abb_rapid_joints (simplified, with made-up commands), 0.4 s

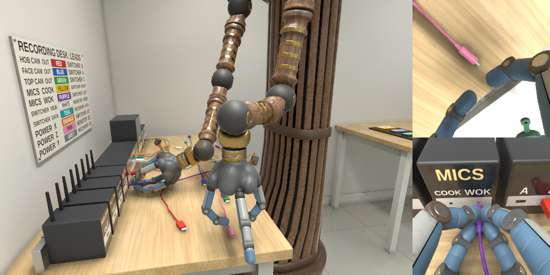R joints -39 30 -27 30 -65 -61 -110, 720 135 45, 89 -23 -39, -44 -62 -65, 5, tips 0 -13 177, 9 0 180, 0 12 178, -17 0 179. L joints 5 9 34 88 -5 -95 -53, 509 534 55, 0 0 -100, -97 24 0, 24, tips 0 22 163, 140 0 163, 0 -22 163, -146 0 158. Torso joints 599. Base. Camera 765 1042 436, -33 -91 -25, -94 35 -3
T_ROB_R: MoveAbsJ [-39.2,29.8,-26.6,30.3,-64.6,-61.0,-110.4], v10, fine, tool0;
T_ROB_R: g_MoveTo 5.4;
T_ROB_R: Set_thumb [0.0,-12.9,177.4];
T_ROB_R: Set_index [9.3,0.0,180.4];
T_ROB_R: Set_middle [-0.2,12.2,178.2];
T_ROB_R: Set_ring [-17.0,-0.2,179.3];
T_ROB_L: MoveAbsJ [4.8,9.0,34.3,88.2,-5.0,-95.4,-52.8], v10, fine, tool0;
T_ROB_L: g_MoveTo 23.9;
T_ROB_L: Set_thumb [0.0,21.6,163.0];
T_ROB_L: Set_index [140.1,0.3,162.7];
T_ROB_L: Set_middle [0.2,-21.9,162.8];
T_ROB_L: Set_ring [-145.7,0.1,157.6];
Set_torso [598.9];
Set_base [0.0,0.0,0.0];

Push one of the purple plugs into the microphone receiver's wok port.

T_ROB_R: MoveAbsJ [-39.4,31.9,-26.6,26.5,-64.5,-59.5,-108.8], v40, fine, tool0;
T_ROB_R: g_MoveTo 0.0;
T_ROB_R: Set_thumb [0.0,1.3,168.9];
T_ROB_R: Set_index [-17.2,-0.2,162.7];
T_ROB_R: Set_middle [0.8,-9.5,164.3];
T_ROB_R: Set_ring [8.7,-0.4,163.3];
T_ROB_L: MoveAbsJ [4.8,9.2,34.2,88.0,-5.1,-95.4,-52.8], v10, fine, tool0;
T_ROB_L: g_MoveTo 24.3;
T_ROB_L: Set_thumb [0.0,21.7,163.1];
T_ROB_L: Set_index [145.6,0.3,157.1];
T_ROB_L: Set_middle [0.2,-22.2,162.8];
T_ROB_L: Set_ring [-146.3,0.1,157.1];
Set_base [0.1,0.0,0.0];
